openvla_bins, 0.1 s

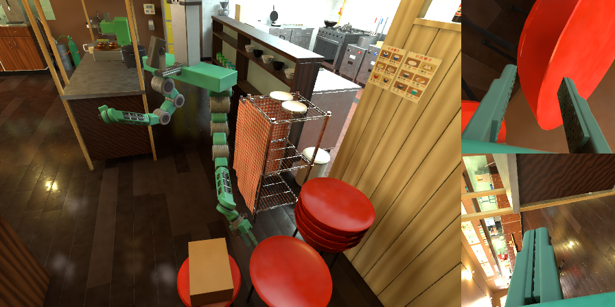R -857 -272 1556, -59 -20 78, 29 85 45, 0. L 111 464 1163, 55 83 8, 59 -32 -74, 47. Base. Camera 1605, 6 -80 -60

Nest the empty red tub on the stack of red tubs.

127 136 129 126 130 112 0 134 138 129 128 128 128 115 128 128 128
